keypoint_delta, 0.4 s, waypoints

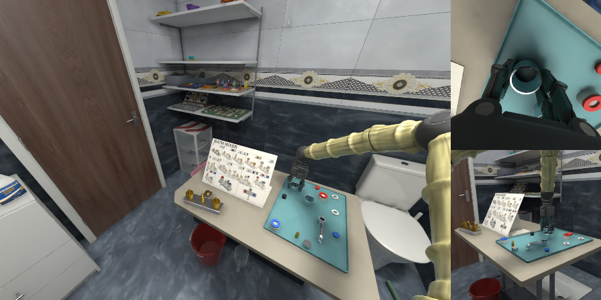R 429 664 688, 0 100 1, 93 1 -36, 51. Base. Camera 703, 0 51 86, 100 0 0

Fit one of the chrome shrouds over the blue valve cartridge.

R494424490508501498493501503 B500500500
